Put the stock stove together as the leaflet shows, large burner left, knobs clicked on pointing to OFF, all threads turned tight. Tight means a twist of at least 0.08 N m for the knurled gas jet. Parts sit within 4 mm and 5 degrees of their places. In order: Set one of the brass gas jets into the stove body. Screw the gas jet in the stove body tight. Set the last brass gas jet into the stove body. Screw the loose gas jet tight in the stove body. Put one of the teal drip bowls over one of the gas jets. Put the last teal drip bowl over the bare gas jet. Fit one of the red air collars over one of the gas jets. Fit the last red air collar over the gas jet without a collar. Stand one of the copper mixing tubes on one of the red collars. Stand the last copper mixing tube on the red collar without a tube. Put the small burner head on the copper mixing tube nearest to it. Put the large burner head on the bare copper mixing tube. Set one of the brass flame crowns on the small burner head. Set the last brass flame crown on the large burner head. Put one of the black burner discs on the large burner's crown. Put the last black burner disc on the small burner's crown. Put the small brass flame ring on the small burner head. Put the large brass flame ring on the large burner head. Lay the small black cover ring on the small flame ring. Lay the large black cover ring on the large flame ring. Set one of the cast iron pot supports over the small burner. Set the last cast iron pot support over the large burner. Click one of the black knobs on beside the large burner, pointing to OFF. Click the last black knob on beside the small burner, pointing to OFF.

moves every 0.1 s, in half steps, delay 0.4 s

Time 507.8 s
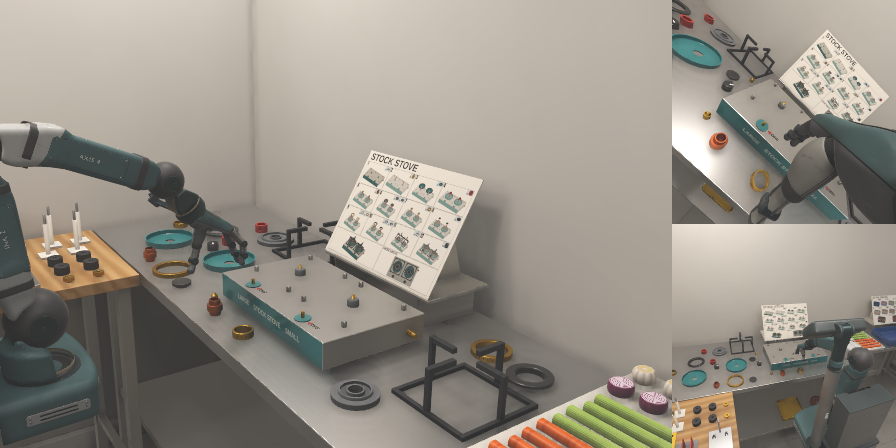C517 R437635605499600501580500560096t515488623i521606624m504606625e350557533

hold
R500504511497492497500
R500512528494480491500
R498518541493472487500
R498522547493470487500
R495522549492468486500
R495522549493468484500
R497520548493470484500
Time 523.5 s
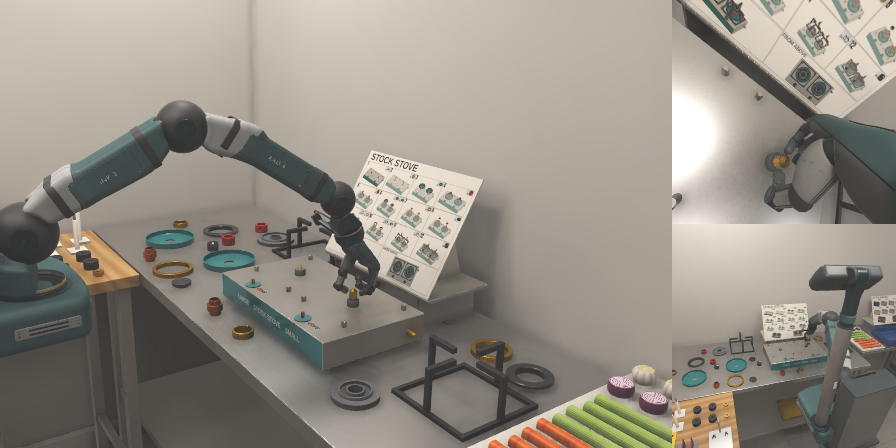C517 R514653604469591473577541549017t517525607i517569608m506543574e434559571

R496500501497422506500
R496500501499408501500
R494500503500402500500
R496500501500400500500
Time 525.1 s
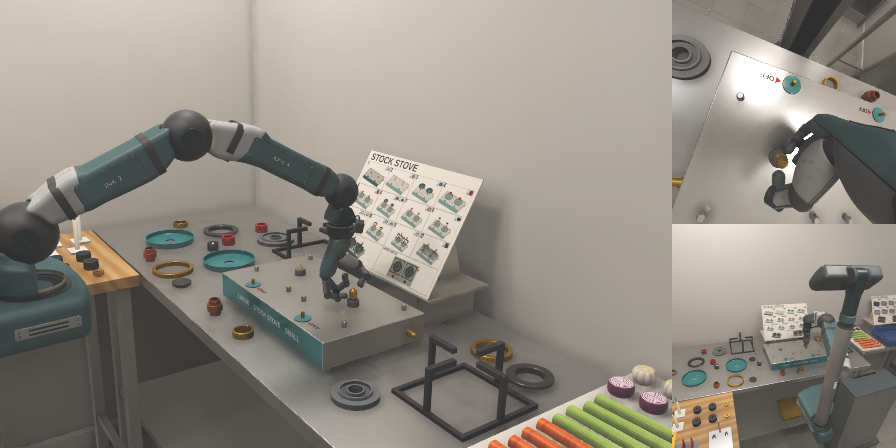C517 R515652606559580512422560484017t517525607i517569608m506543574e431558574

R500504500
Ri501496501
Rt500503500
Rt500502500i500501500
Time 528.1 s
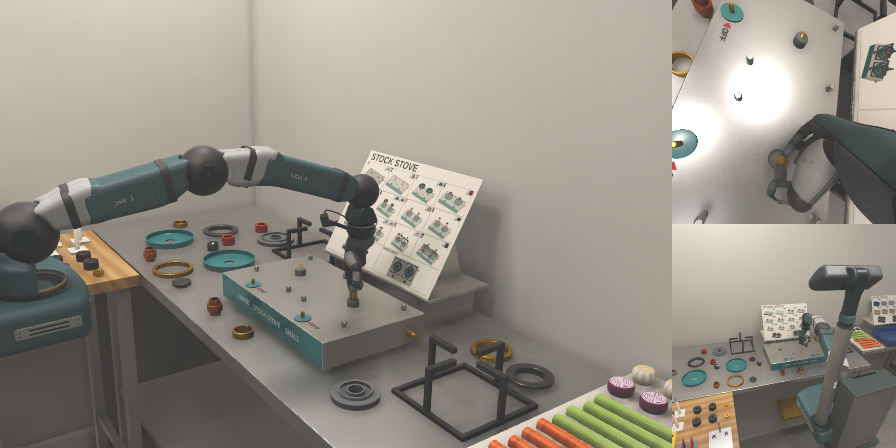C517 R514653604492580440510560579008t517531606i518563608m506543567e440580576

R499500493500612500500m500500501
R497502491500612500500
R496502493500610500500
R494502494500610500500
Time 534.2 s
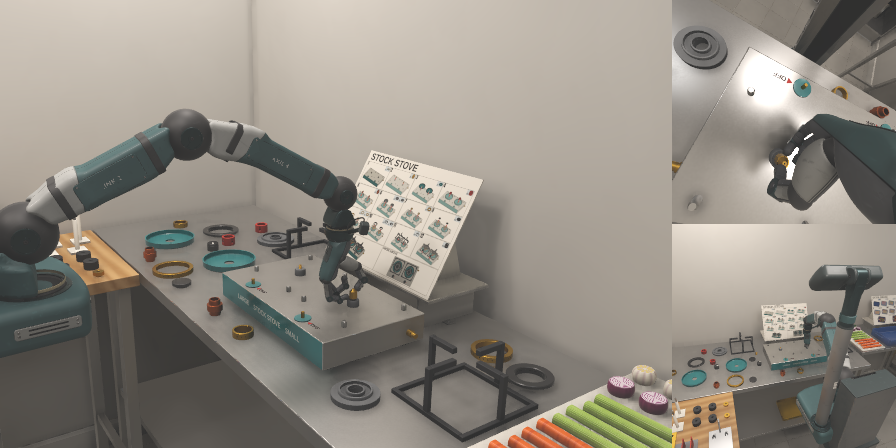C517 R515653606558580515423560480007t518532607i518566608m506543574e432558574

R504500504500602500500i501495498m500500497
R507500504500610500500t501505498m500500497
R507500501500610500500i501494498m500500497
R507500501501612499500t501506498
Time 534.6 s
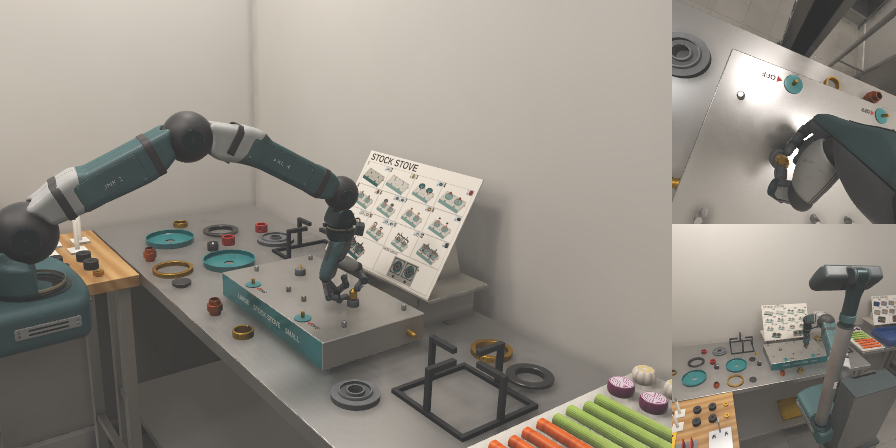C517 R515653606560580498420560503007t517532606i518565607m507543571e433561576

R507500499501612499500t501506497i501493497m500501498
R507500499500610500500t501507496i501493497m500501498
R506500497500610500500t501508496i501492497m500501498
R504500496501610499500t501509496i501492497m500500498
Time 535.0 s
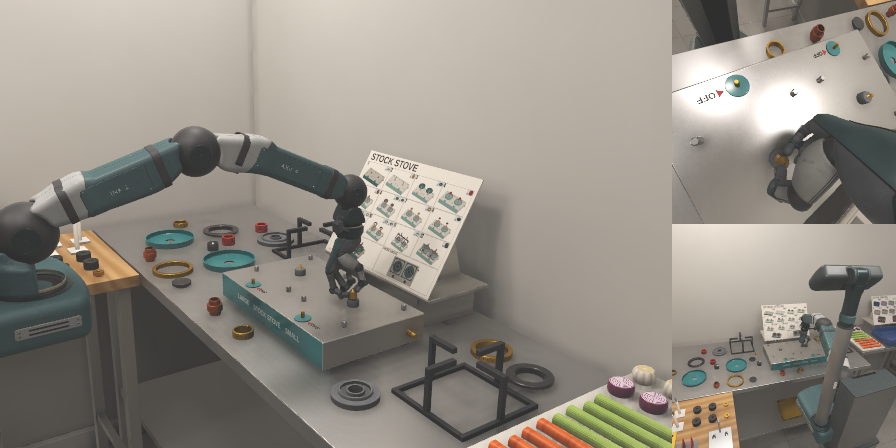C517 R515653605539580454448560560007t517532606i518565607m507543568e436570577

R504500496501610499500
R503500494500610500500
R501502493500612500500t502510495i502491497m500501498
R501500493500612500500
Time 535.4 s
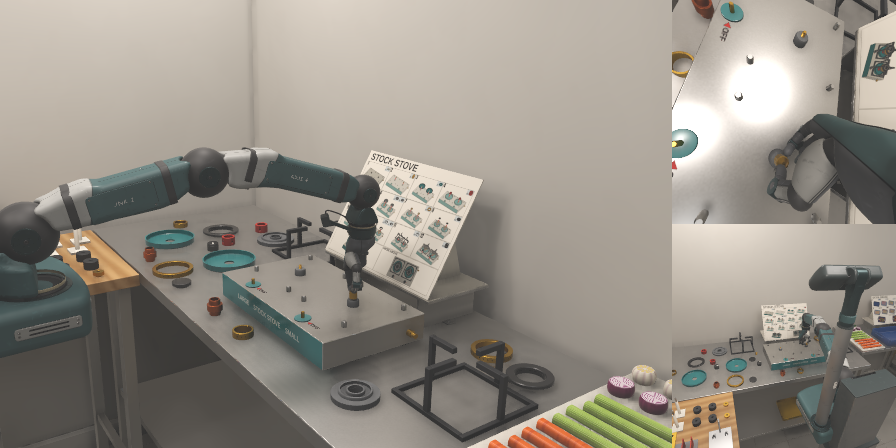C517 R515653604492580440510560579007t517532607i518564607m507545565e440579576

R500500494500610500500
R497500494500610500500
R496500496500610500500
R494500497500610500500
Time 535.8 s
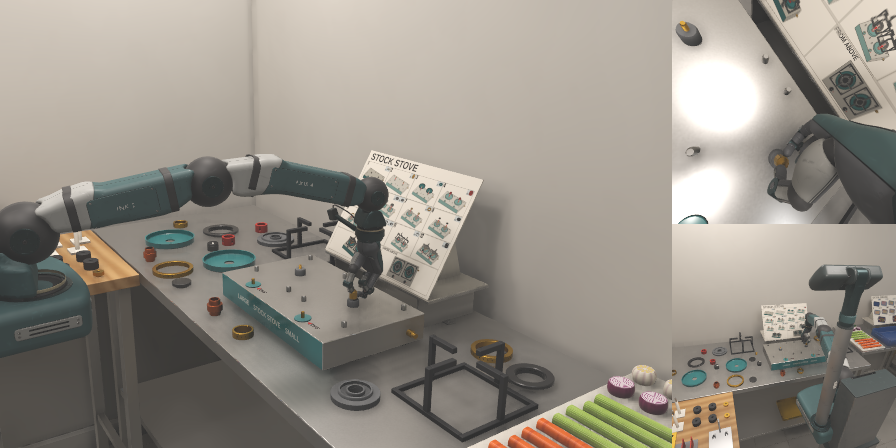C517 R514653604450580466566560545007t517532607i518564607m507545564e441580573

R494500497500610500500
R494500500500610500500
R494500500500610500500
R494500503500610500500
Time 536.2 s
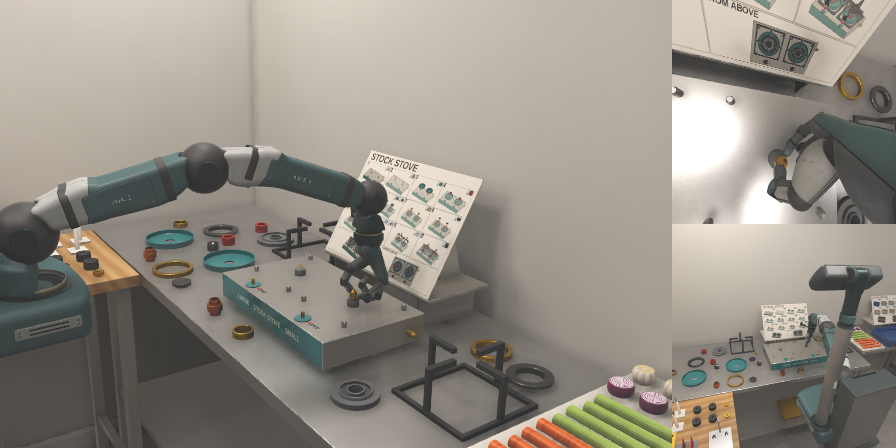C517 R513653605442580514578560481008t517532607i519563607m507545563e439570570

R496500504500610500500
R496500504500612503500
R497500506500612503500
R499500507500610500500
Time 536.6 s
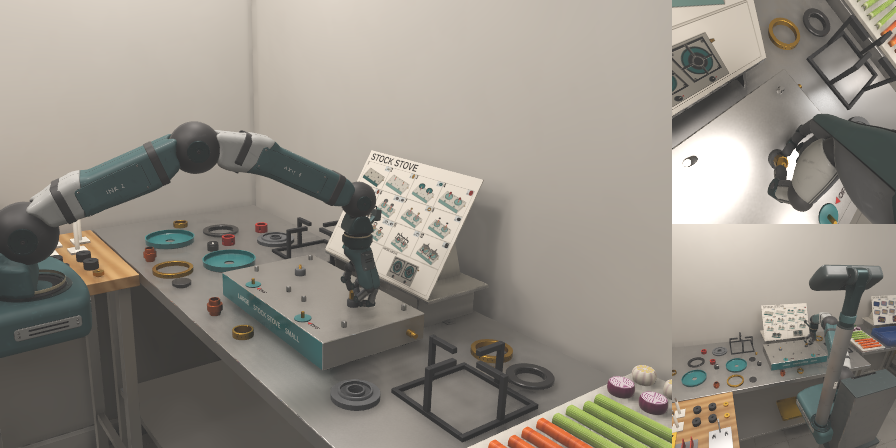C517 R513653606472580553538560430007t517532607i519563607m507545563e435560569

R499500507500606500500
R501500507500592500500
R503500506500570500500t502508496i500494498
R504498504500538500500t501503498i500498499
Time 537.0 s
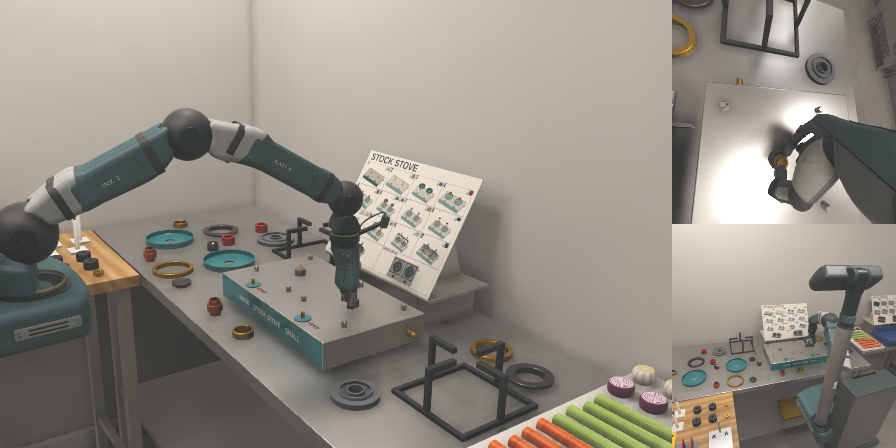C517 R514653606521580557473560425007t516532607i519563607m507545563e432556571

R503496503500514500500t500499500i500501500
R503494503t499496501i500503500
R501492501500494500500t499495500i500504500
R501494499500470500500
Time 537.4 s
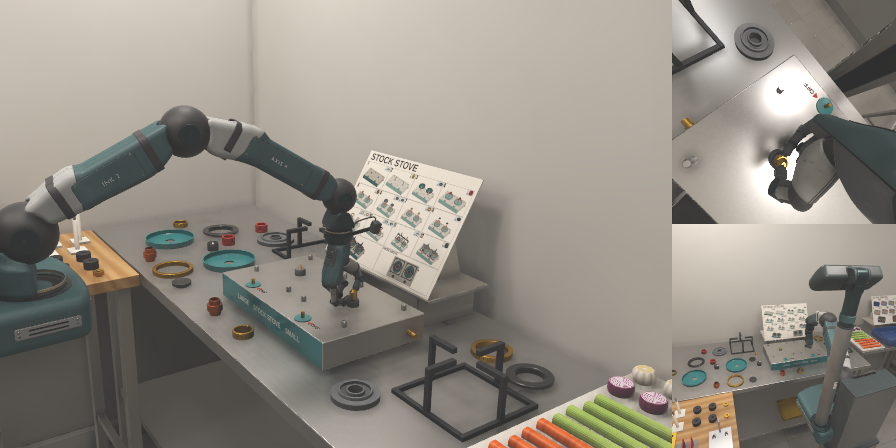C517 R514653606549580534434560454007t517532607i518563607m507545563e432557573

R501498499500444500500t500497499i500501500m500499503
R501500496500418500500t501498500m500499506
R503500494500398500500i499500500
R504500496500390500500t501499500m500500506
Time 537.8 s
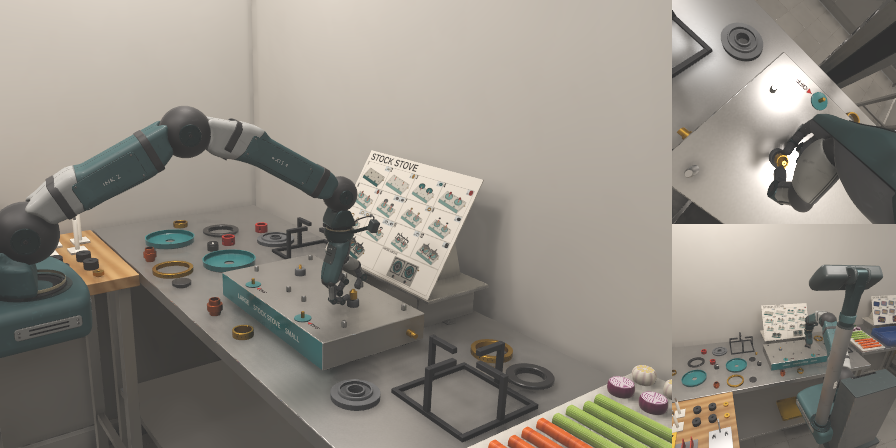C517 R515652606549580535435560453013t516528607i518567607m507545563e431556572

R504500499500388500500m500500505
R504500499500388500500m500499505
R504500499500390500500
R506500500501390499500
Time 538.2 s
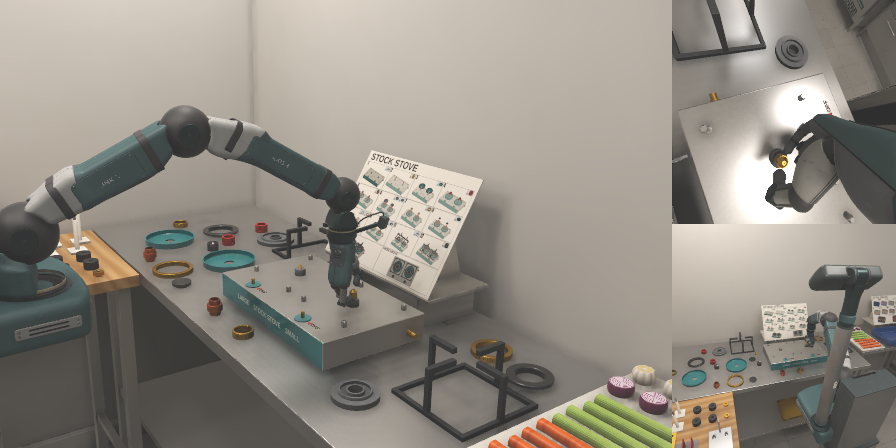C517 R514652606517580558477560423015t517526607i518568607m507544568e433557570

R504500501501390499500
R504500501500390500500
R504500501500388500500
R504502504500388500500
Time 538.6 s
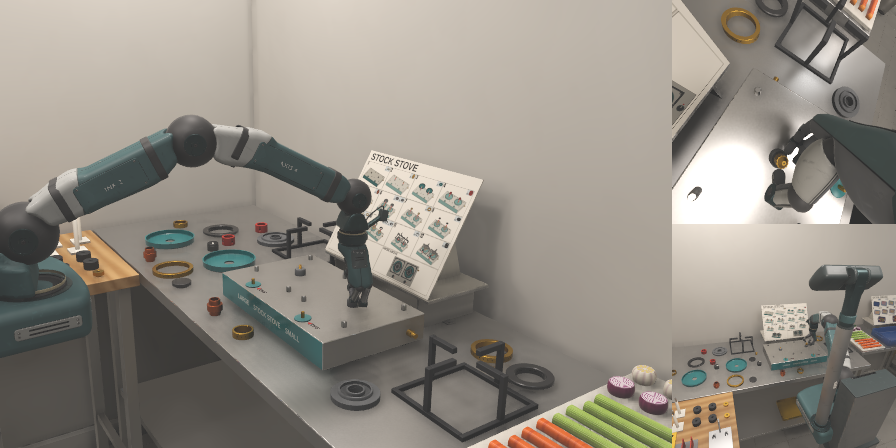C517 R513652606468580551541560432015t517526607i517568607m507543574e436563569

R503500506500390500500
R500500506500390500500
R499500504500390500500
R499500504500390500500
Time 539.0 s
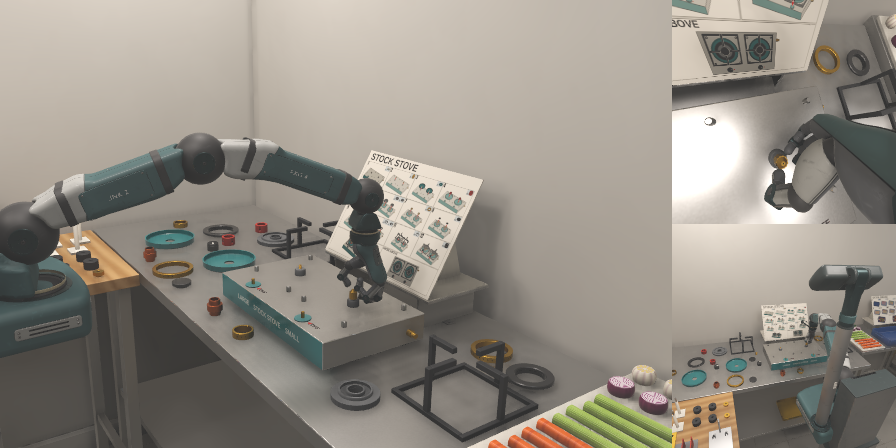C517 R513652605441580511578560486015t517526607i517568607m507543574e440573571

R499500504500390500500
R496500504500390500500
R496500504500388500500
R496500501500390500500
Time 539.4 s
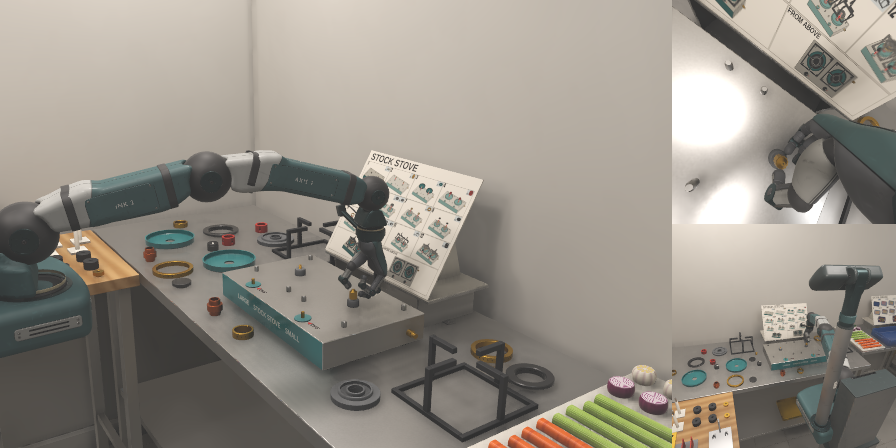C517 R514652604452580463563560549015t517526607i517568607m507543574e441580574

R496498501500390500500
R496498501500390500500
R494500500500390500500
R494500497500390500500
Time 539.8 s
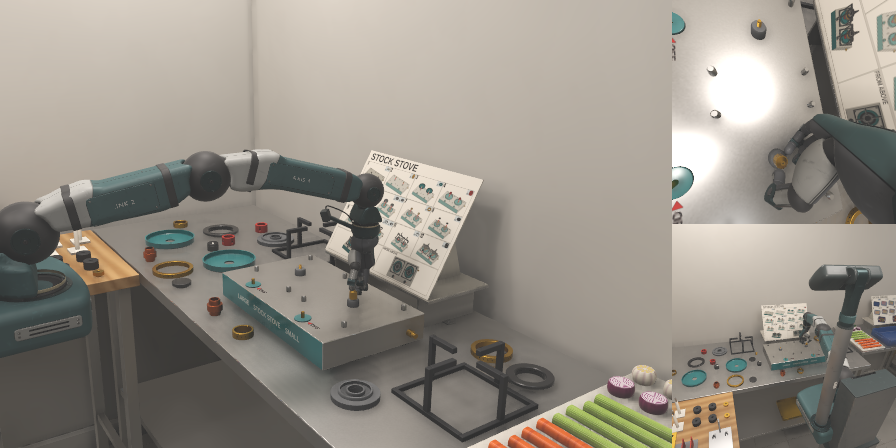C517 R515652604496580440506560580015t517526607i517568607m507543574e438576577

R494500497500390500500
R496500499499388501500
R497498497499392501500
R499500496500408500500
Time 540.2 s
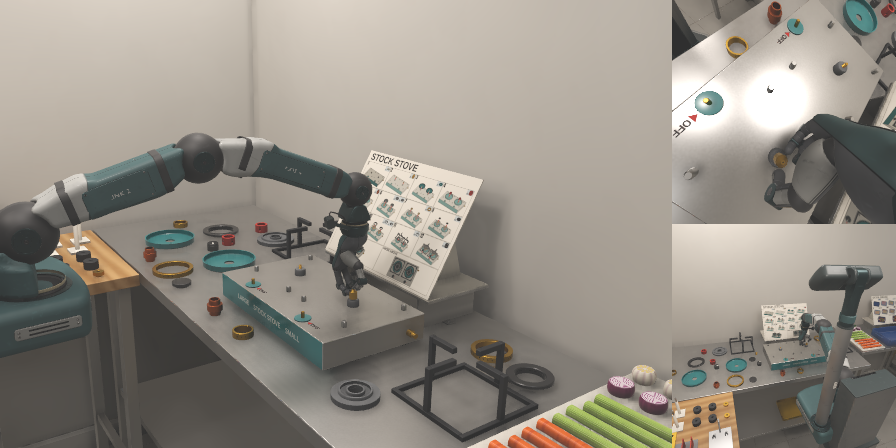C517 R515652605542580456445560558015t517526607i517568607m507543574e435566577

R499500496500430500500t500505500i500496501
R499504499500462500500
R500508500500488500500i501495500
R501508501500498500500t501502500i500500499
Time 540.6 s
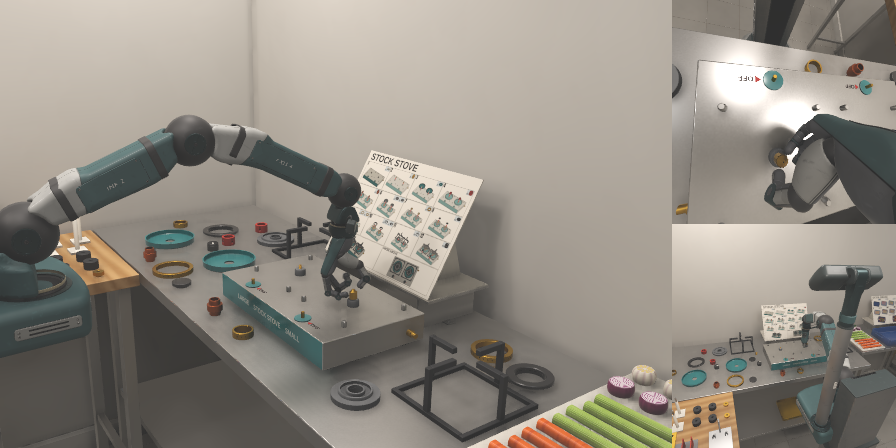C517 R515652606560580500420560500015t517526607i517568607m507543574e432559575

Ri500501500
Rt500501500
Rt500502500
Rt500503500
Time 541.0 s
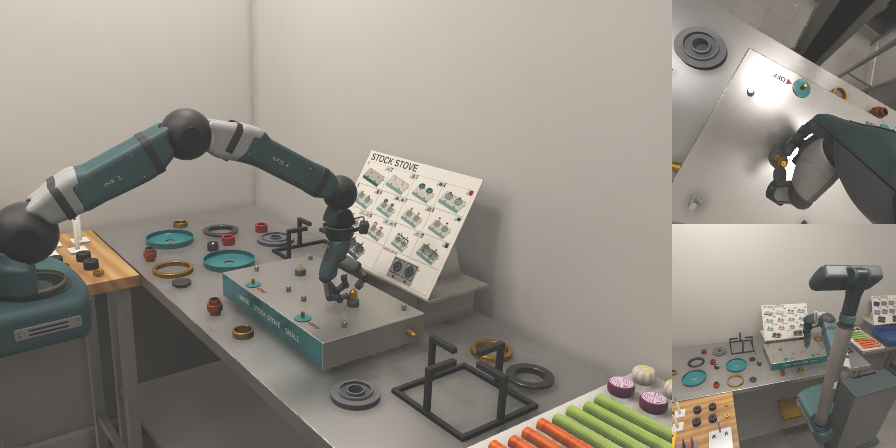C517 R515653606558580515423560480008t517530607i518564608m507543574e432558574

Rt500504499
R500500500500504500500t500500499i500498500
R501502501500528500500t500502498i500496499m500500498
R503502503500556500500i501495498m500500497
R504500504500582500500t501504498m500500497
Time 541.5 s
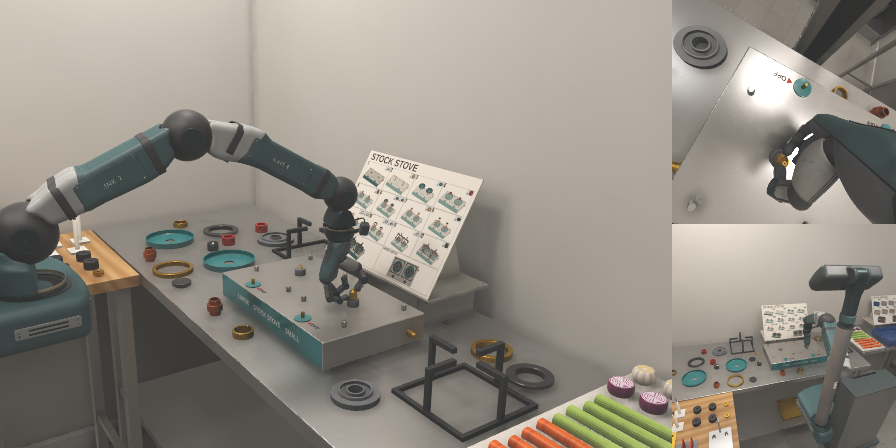C517 R515653606558580515423560480007t518532607i518566607m507543574e432559574

R504500504500602500500m500500497
R507500504500610500500m500500497
R506500503501610499500t501505497i501495498m500500497
R507500501501610499500i501494498
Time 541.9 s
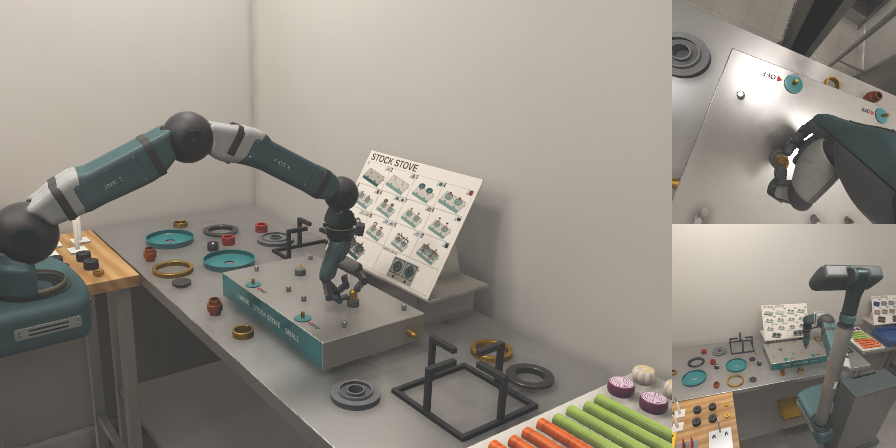C517 R515654606560580497420560503007t517532606i518565607m507543572e433562576

R506500500500612500500t501506497m500501498
R507500499500612500500t501507497i501493498m500501498
R506500497500610500500t501508496m500501498
R504500496501610499500t501509496i501492497m500500498
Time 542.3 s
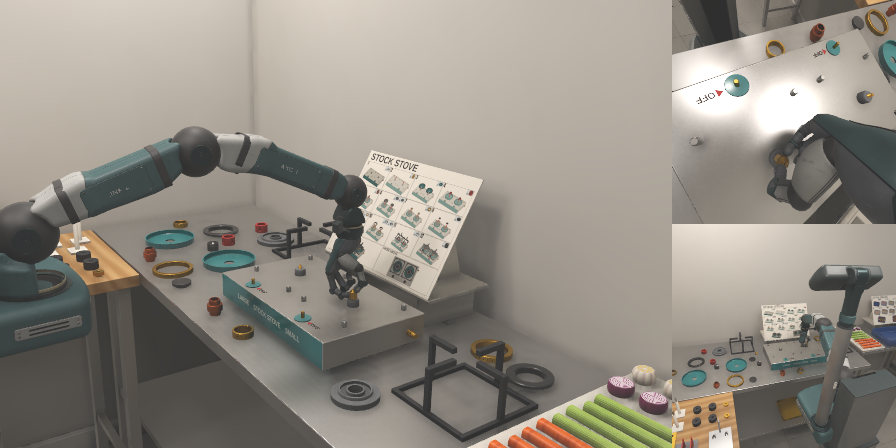C517 R515654605539580454448560561007t518532606i518565607m507543568e436570577

R504500496501610499500
R503500494500610500500t501510495i501491497m500500498
R503500494500610500500
R500500494500610500500
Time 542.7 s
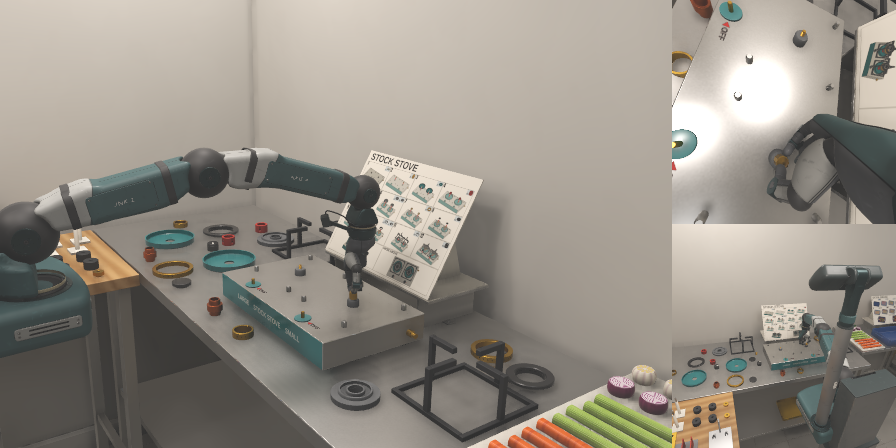C517 R515654604492580440510560579007t518532607i518564607m507544566e440580576

R499500493500610500500
R497500494500612500500
R496500496500612500500
R496500496500610500500
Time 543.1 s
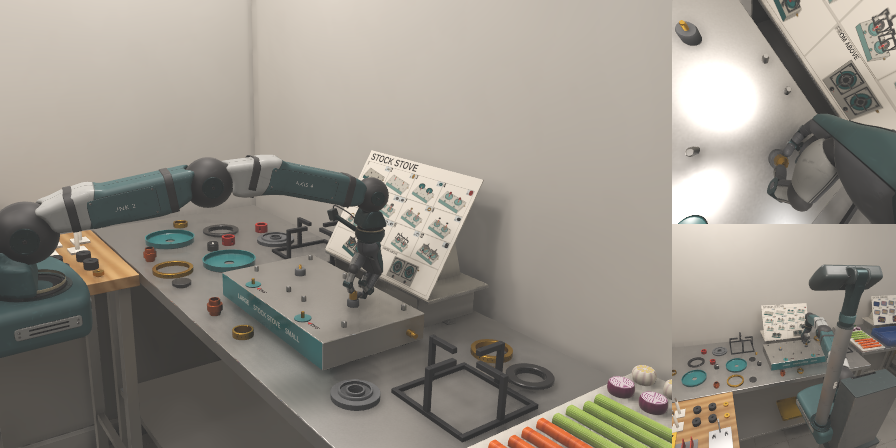C517 R514654604450580466566560545007t517532607i518564607m507544564e441580573

R494500497500610500500
R493500499500610500500
R494500500500610500500
R493500501500610500500
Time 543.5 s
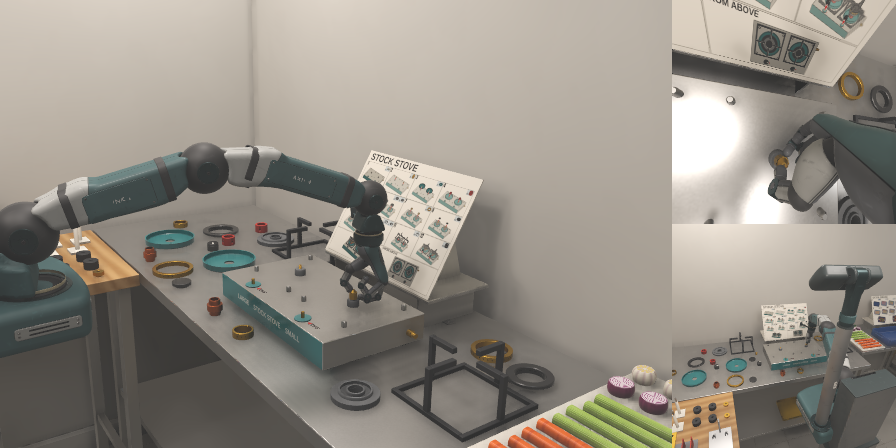C517 R513654605442580514578560481007t517532607i518563607m507544564e439570570

R494500503500610500500
R496500504500610503500
R496500507500610503500t503511494m500501499
R496500507500610500500
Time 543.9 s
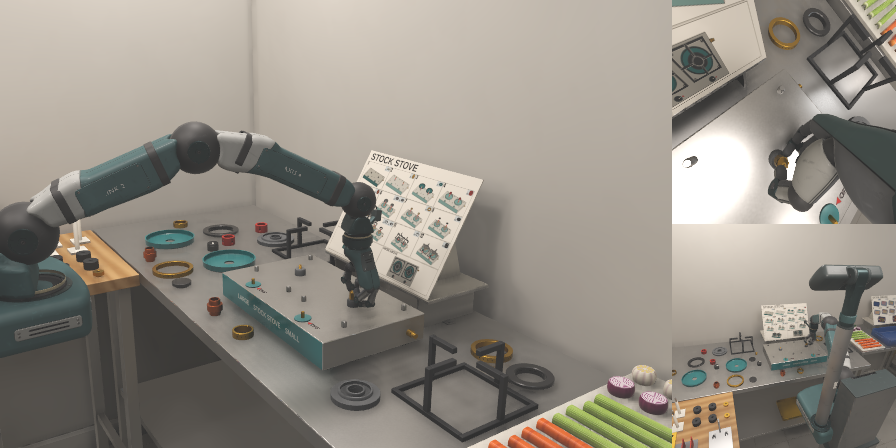C517 R513654606472580553538560430007t516532607i518563607m507544564e435560569

R499500507500606500500
R501500507500592500500
R501500507500570500500t502508496i501494498
R503498506500540500500t500503499i500498499
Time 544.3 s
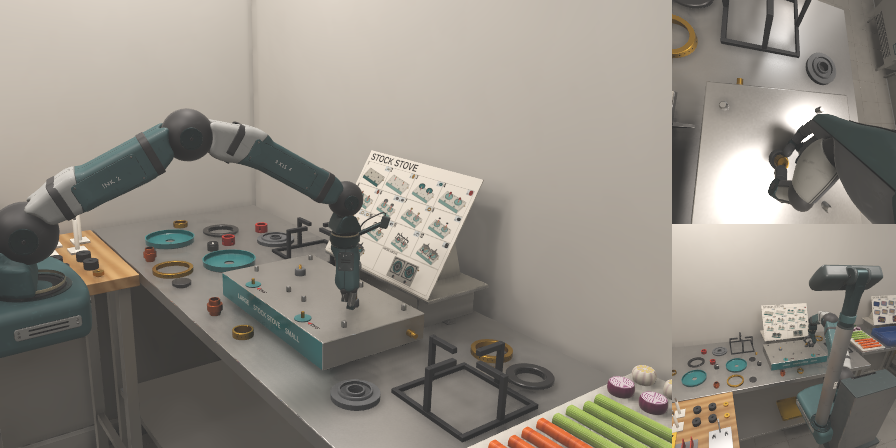C517 R514654606520580557473560425007t517532607i518564607m507545563e432556571

R503496503t500499500i500501500
R503494503t500496501i500503500
R501492501500494500500t500495500i500503500
R501494499500472500500
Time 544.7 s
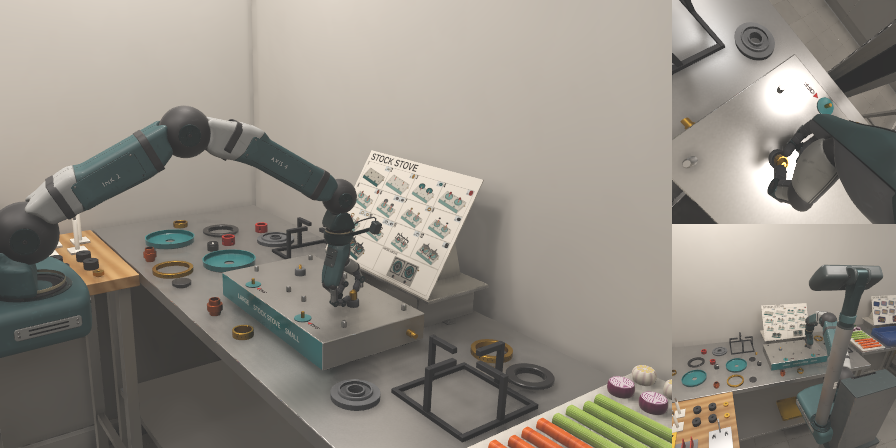C517 R514654606549580534434560454008t517532607i518564607m507545563e432557573

R500498497500444500500t500497499m500499502
R501500496500416500500m500498506
R504500496500398500500m500498507
R504500496500392500500t500499500m500499507
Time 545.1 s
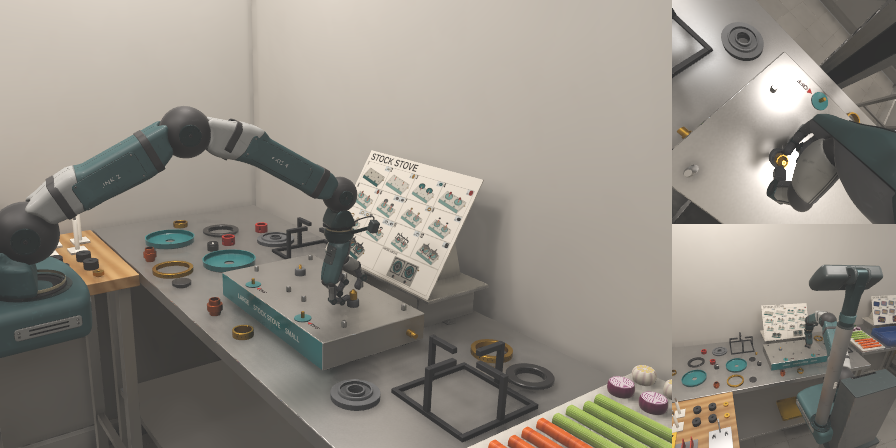C517 R515652607549580535435560453013t517528607i518567607m507545563e431556572

R503500497500390500500m500500506
R504500499500390500500
R504500499500388500500
R506500500501388499500
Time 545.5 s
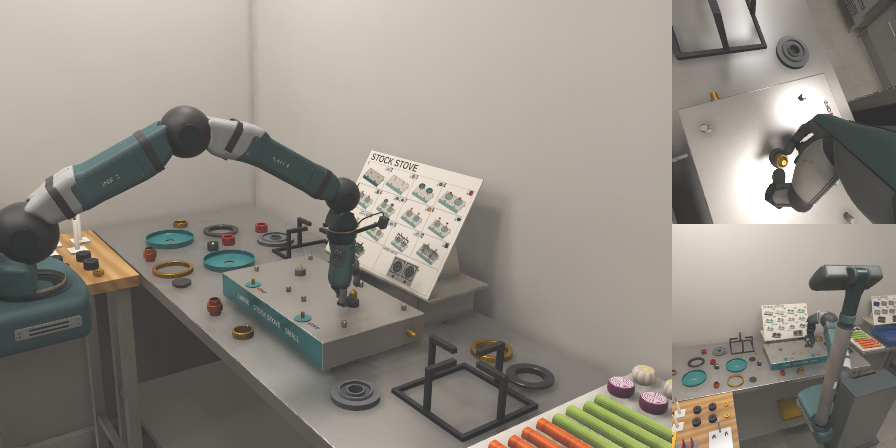C517 R514652607517580558477560423014t517526606i518568607m507543569e433557570

R506500500501390499500
R504500501500390500500
R504500504500390500500
R504500504500390500500
